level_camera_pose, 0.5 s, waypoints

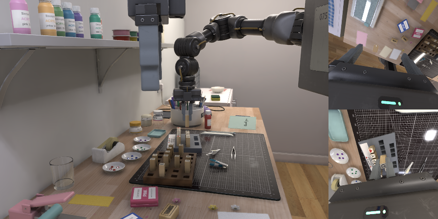R 89 277 1092, 0 100 0, 100 0 -6, 14. L -16 35 377, 0 100 0, 2 0 100, 110. Base. Camera 1106, 0 22 98, 100 2 0
R522569523500600500600500494014 L496509344500600500502500600110 B500500500

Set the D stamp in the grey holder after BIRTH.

R523579522500600500600500494010
